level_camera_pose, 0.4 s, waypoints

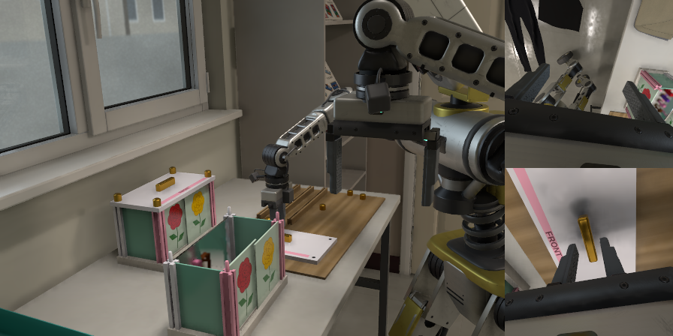R 51 560 1338, 0 100 0, 48 0 88, 33. L 157 213 617, 0 100 0, -86 0 51, 110. Base. Camera 626, -1 28 96, 100 4 0
R513640584500600500548500588033 L539553404500600500414500551110 B500500500

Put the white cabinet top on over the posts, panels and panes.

R513648584
